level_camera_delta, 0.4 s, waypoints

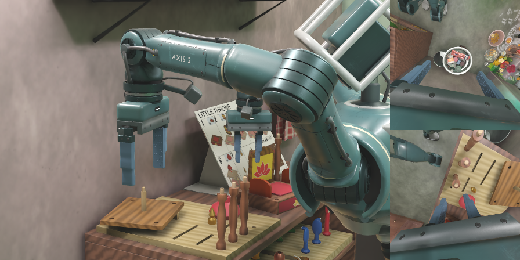R 138 405 1632, -1 100 0, -100 -1 -8, 40. L -85 290 1081, 0 100 0, -36 0 -93, 110. Base. Camera 1403, 0 20 98, 100 0 0

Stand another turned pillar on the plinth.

R493522478499500500500 L500500500 B500500500
